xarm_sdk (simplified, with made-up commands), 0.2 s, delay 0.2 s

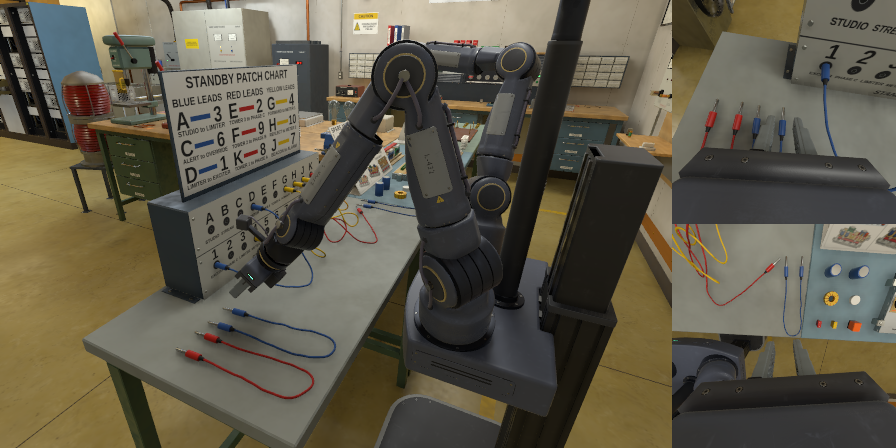R 340 -421 311, 0 0 -100, 14 -99 0, 25. L 489 291 79, 67 5 -74, 7 -100 0, 26. Base. Camera 19 797 544, 39 -81 -43, -90 -44 1
right.set_servo_cartesian([340.3, -421.3, 311.2, 180.0, 0.0, 8.3])
right.set_gripper_position(197)
left.set_servo_cartesian([489.4, 291.4, 79.1, -179.7, -42.0, 4.1])
left.set_gripper_position(198)
base.move(0.0, 0.0, 0.0)

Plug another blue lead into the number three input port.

right.set_servo_cartesian([340.1, -421.1, 311.3, 180.0, 0.0, 8.3])
left.set_servo_cartesian([490.0, 291.4, 75.7, -179.7, -42.0, 4.1])
